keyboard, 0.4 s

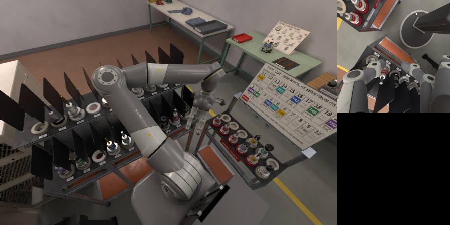R 175 624 470, -2 100 0, -42 -1 -91, 38, tips 0 -32 176, 30 119 162, 0 29 178, -30 122 159. Base. Head -40 52. Camera 1842, 0 79 62, 100 0 0

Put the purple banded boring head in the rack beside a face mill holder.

> d109 f45 s16 e7 z2
